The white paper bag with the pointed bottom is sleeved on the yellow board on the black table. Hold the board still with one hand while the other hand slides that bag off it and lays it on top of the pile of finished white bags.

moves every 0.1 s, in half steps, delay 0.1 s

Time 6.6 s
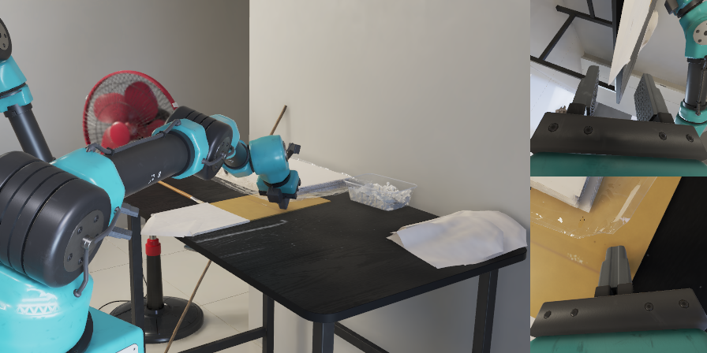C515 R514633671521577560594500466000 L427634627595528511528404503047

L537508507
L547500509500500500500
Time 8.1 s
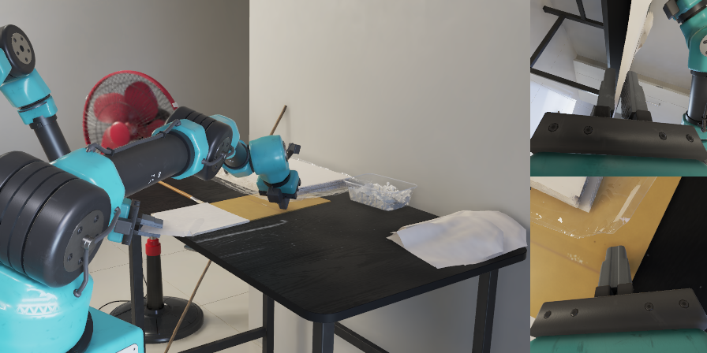C515 R514633671521577560594500466000 L442635630596526511526403503009

hold
L500500500500500500497
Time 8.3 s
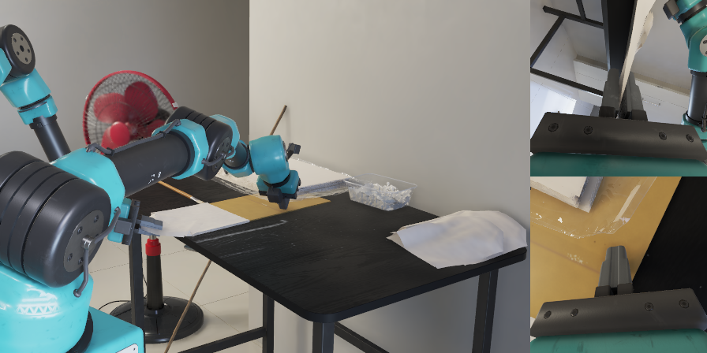C515 R514633671521577560594500466000 L442635630596526511526403503002

hold
hold
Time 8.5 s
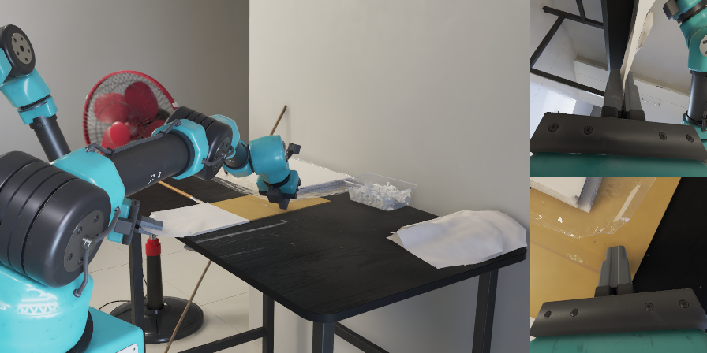C515 R514633671521577560594500466000 L442635630596526511526403503002

L500500500500500500508
hold
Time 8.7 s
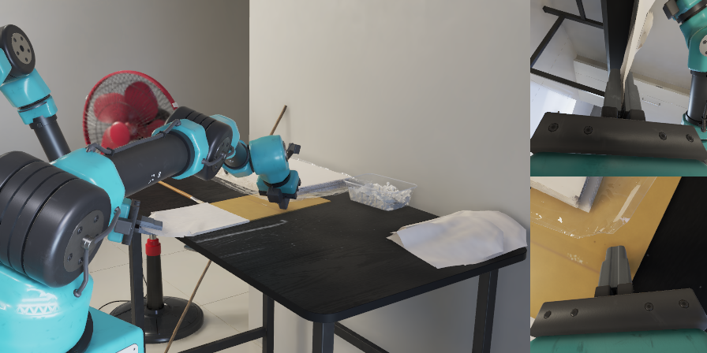C515 R514633671521577560594500466000 L442635630596526511526403503002

hold
L491500494
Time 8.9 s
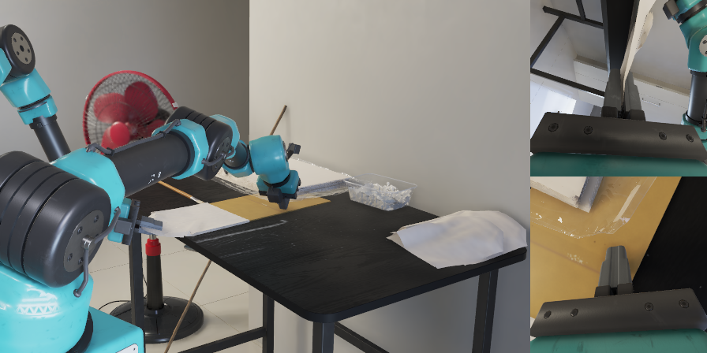C515 R514633671521577560594500466000 L442635630596526511526403503002

L477498483
L461496470
